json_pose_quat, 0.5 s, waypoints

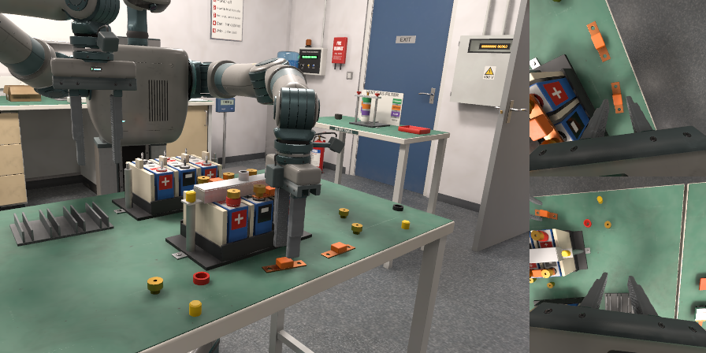R 664 -199 203, 0 0 -100, 0 -100 0, 47. L 818 109 46, 0 0 -100, 100 -5 0, 41. Base. Camera 1440 -287 378, -85 46 -26, 47 88 5
{"right": {"position": [0.664, -0.199, 0.203], "rotation": [0.000, -1.000, 0.002, -0.002], "gripper": 0.047}, "left": {"position": [0.818, 0.109, 0.046], "rotation": [0.000, -0.723, -0.691, 0.000], "gripper": 0.041}, "base": [0.000, 0.000, 0.000]}

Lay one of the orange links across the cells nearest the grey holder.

{"left": {"position": [0.817, 0.108, 0.018]}}
